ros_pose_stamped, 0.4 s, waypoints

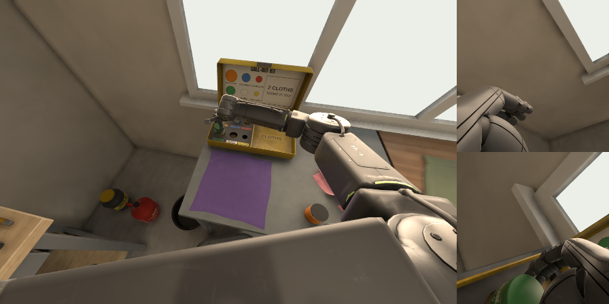R 625 -42 71, 0 0 -100, 99 17 0, 43, tips 13 6 105, 20 61 106, 5 61 105, -8 34 48, -18 34 43. L 446 355 565, 0 0 -100, -100 0 0, 81, tips 13 10 103, 18 -89 104, 3 -90 105, -11 -90 102, -24 -88 86. Base. Head -9 56. Camera 124 -9 595, 55 -8 -83, -15 -99 0
right_pose: {position: {x: 0.6247, y: -0.0424, z: 0.0706}, orientation: {x: 0.644, y: 0.765, z: 0.000, w: 0.003}}
right_gripper: {position: 0.0426}
right_thumb: {thumb_x: 0.0125, thumb_y: 0.0060, thumb_z: 0.1050}
right_index: {index_x: 0.0199, index_y: 0.0611, index_z: 0.1057}
right_middle: {middle_x: 0.0054, middle_y: 0.0612, middle_z: 0.1051}
right_ring: {ring_x: -0.0082, ring_y: 0.0343, ring_z: 0.0480}
right_little: {little_x: -0.0180, little_y: 0.0345, little_z: 0.0433}
left_pose: {position: {x: 0.4459, y: 0.3545, z: 0.5645}, orientation: {x: 0.707, y: -0.707, z: 0.000, w: 0.001}}
left_gripper: {position: 0.0806}
left_thumb: {thumb_x: 0.0126, thumb_y: 0.0104, thumb_z: 0.1033}
left_index: {index_x: 0.0177, index_y: -0.0890, index_z: 0.1043}
left_middle: {middle_x: 0.0033, middle_y: -0.0895, middle_z: 0.1053}
left_ring: {ring_x: -0.0105, ring_y: -0.0901, ring_z: 0.1021}
left_little: {little_x: -0.0237, little_y: -0.0879, little_z: 0.0857}
base: {forward: 0.0000, left: 0.0000, turn_left: 0.000}
head: {pan: -0.149, tilt: 0.981}

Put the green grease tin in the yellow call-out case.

right_pose: {position: {x: 0.6228, y: -0.0430, z: 0.0677}, orientation: {x: 0.644, y: 0.765, z: -0.003, w: 0.002}}
right_gripper: {position: 0.0281}
right_thumb: {thumb_x: 0.0143, thumb_y: 0.0299, thumb_z: 0.1019}
right_index: {index_x: 0.0182, index_y: 0.0475, index_z: 0.1026}
right_middle: {middle_x: 0.0052, middle_y: 0.0507, middle_z: 0.1020}
right_ring: {ring_x: -0.0082, ring_y: 0.0344, ring_z: 0.0477}
right_little: {little_x: -0.0177, little_y: 0.0345, little_z: 0.0432}
left_pose: {position: {x: 0.4457, y: 0.3543, z: 0.5647}, orientation: {x: 0.707, y: -0.707, z: 0.000, w: 0.001}}
base: {forward: -0.0001, left: 0.0000, turn_left: 0.000}
